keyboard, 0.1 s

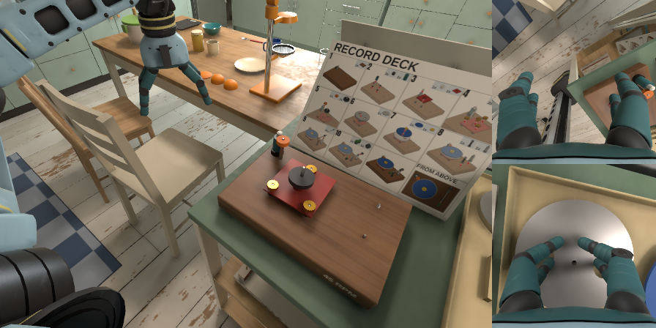R 638 465 292, 15 94 31, 90 0 -43, 18, tips 19 -21 129, 19 13 127, -19 38 131, -19 -39 131. L -151 276 459, -1 100 0, 95 1 32, 112, tips 19 66 131, 19 -66 131, -19 -66 131, -19 66 131. Base. Camera 491, 0 72 70, 100 0 0

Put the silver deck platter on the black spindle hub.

R> z27 middle 0 -1 0 ring 0 2 0
